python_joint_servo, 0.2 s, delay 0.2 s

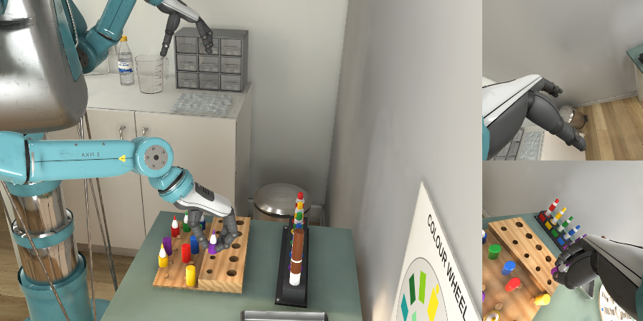R joints -22 37 -1 106 14 -46 34, 332 -398 86, 0 0 -100, 97 -24 0, 9, tips 16 36 123, 24 61 125, 6 60 125. L joints 23 -4 -32 126 -13 -115 25, 404 70 340, 0 0 -100, -100 0 0, 96, tips 15 12 123, 21 -106 124, 4 -106 125. Torso joints 470. Base. Camera 135 -1096 630, 30 84 -45, 94 -33 2
right.servo_j([-0.385, 0.644, -0.015, 1.857, 0.237, -0.811, 0.591])
right.gripper.move(0.009)
right.move_thumb(0.016, 0.036, 0.123)
right.move_index(0.024, 0.061, 0.125)
right.move_middle(0.006, 0.060, 0.125)
left.servo_j([0.404, -0.075, -0.559, 2.206, -0.228, -1.998, 0.432])
left.gripper.move(0.096)
left.move_thumb(0.015, 0.012, 0.123)
left.move_index(0.021, -0.106, 0.124)
left.move_middle(0.004, -0.106, 0.125)
torso.move(0.470)
base.move(0.000, 0.000, 0.000)

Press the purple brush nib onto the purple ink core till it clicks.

right.servo_j([-0.100, 0.749, -0.083, 1.698, 0.435, -0.886, 0.498])
right.gripper.move(0.000)
right.move_thumb(0.017, 0.052, 0.117)
right.move_index(0.022, 0.051, 0.122)
right.move_middle(0.006, 0.052, 0.121)
left.servo_j([0.406, -0.076, -0.558, 2.208, -0.228, -2.002, 0.431])
torso.move(0.469)
